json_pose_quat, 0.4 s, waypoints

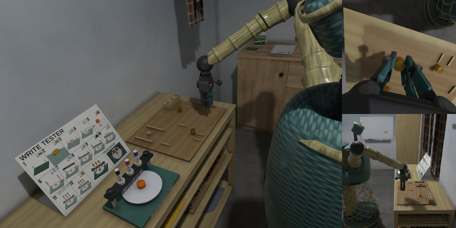R 625 -459 116, 0 -1 -100, -1 100 -1, 23. Base. Camera 105 595 794, 51 -68 -53, -84 -52 -13
{"arm": {"position": [0.625, -0.459, 0.116], "rotation": [0.002, -0.003, 1.000, -0.004], "gripper": 0.023}, "base": [0.000, 0.000, 0.000]}

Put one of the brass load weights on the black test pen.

{"arm": {"position": [0.641, -0.315, 0.156], "rotation": [0.002, -0.003, 1.000, 0.000], "gripper": 0.000}}
